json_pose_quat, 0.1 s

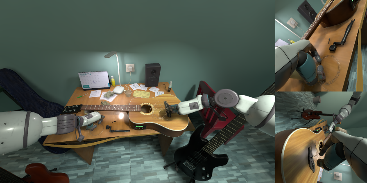R 616 -281 154, 69 17 -70, -25 97 0, 4, tips 21 41 153, 24 76 155, 9 55 93. L 639 235 0, 18 7 -98, -76 64 -10, 4, tips 24 -41 133, 27 -76 135, 9 -55 92. Base. Head -6 40. Camera 225 -8 636, 76 -8 -64, -10 -99 0
{"right": {"position": [0.616, -0.281, 0.154], "rotation": [0.382, -0.114, 0.916, 0.048], "gripper": 0.004, "thumb": [0.021, 0.041, 0.153], "index": [0.024, 0.076, 0.155], "middle": [0.009, 0.055, 0.093]}, "left": {"position": [0.639, 0.235, 0.000], "rotation": [0.097, -0.423, 0.901, -0.008], "gripper": 0.004, "thumb": [0.024, -0.041, 0.133], "index": [0.027, -0.076, 0.135], "middle": [0.009, -0.055, 0.092]}, "base": [0.000, 0.000, 0.000], "head": [-0.100, 0.700]}

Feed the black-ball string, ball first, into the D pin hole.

{"right": {"position": [0.616, -0.281, 0.153], "rotation": [0.381, -0.115, 0.916, 0.047], "thumb": [0.021, 0.040, 0.153], "index": [0.023, 0.076, 0.155], "middle": [0.009, 0.055, 0.092]}, "left": {"position": [0.639, 0.235, -0.001], "rotation": [0.098, -0.422, 0.901, -0.008], "gripper": 0.001, "thumb": [0.024, -0.044, 0.133], "index": [0.027, -0.073, 0.135]}, "head": [-0.101, 0.700]}
